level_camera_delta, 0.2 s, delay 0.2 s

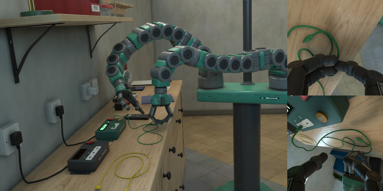R -90 382 1434, 34 60 -73, 65 41 64, 66, tips 0 -24 146, 12 96 134, -12 24 147. L 44 458 1399, -8 100 -4, 98 8 21, 0, tips 0 8 130, 12 -4 130, -12 -3 132. Camera 1279, -2 22 98, 100 8 0

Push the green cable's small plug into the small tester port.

R500500500500500500501t500500500i500500500m500500500 L493466496497500506500t500497498i500502499m500504498
